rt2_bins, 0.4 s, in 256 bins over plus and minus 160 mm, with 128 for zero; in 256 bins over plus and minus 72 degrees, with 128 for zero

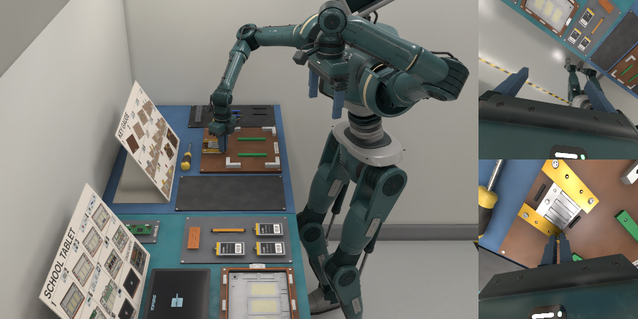R 400 -287 32, 0 0 -100, -85 -52 0, 7. L 359 378 521, 0 0 -100, 0 -100 0, 110. Base. Camera 960 1428 1109, -29 -80 -53, -94 34 0

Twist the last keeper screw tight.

0 128 129 128 128 128 48 215 128 128 128 128 128 128 0 128 128 128
